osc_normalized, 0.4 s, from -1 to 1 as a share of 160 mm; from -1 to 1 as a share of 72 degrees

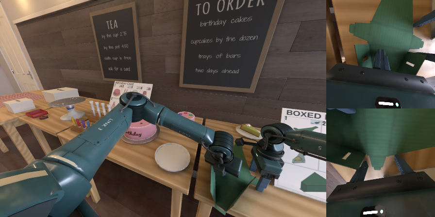R 546 -110 13, -1 -1 -100, 99 14 -1, 76. L 502 4 17, 39 -16 -91, -18 -98 10, 0. Base. Head 32 23. Camera 107 49 431, 78 49 -39, 53 -85 0

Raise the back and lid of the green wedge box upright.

[0.009, -0.009, 0.050, 0.061, 0.013, 0.018, -0.39, 0.000, 0.000, 0.000, 0.000, 0.000, 0.000, 1.00, 0.000, 0.000, 0.000, 0.000, 0.000]
